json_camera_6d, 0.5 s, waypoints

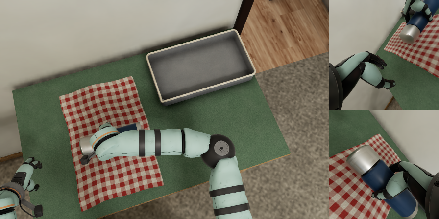R -174 105 981, 8 52 85, -30 -80 51, 57, tips 13 6 104, 17 75 105, 3 75 105. L -377 198 896, 1 29 96, 4 96 -29, 45, tips 13 -11 105, 18 -68 105, 4 -68 105. Camera 1041, -1 -33 -94
{"right": {"position": [-0.174, 0.105, 0.981], "rotation": [-0.951, 0.296, -0.090, -0.299, -0.804, 0.513], "gripper": 0.057, "thumb": [0.013, 0.006, 0.104], "index": [0.017, 0.075, 0.105], "middle": [0.003, 0.075, 0.105]}, "left": {"position": [-0.377, 0.198, 0.896], "rotation": [0.999, -0.044, 0.002, 0.043, 0.957, -0.286], "gripper": 0.045, "thumb": [0.013, -0.011, 0.105], "index": [0.018, -0.068, 0.105], "middle": [0.004, -0.068, 0.105]}}

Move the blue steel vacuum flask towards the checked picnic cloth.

{"right": {"position": [-0.184, 0.122, 1.027], "rotation": [-0.962, 0.263, -0.077, -0.265, -0.818, 0.510], "gripper": 0.042, "thumb": [0.016, 0.048, 0.093], "index": [0.017, 0.045, 0.100], "middle": [0.003, 0.059, 0.102]}, "left": {"position": [-0.376, 0.198, 0.896], "rotation": [0.999, -0.044, 0.002, 0.043, 0.957, -0.286], "gripper": 0.045, "thumb": [0.013, -0.010, 0.105], "index": [0.018, -0.068, 0.106], "middle": [0.004, -0.068, 0.105]}}
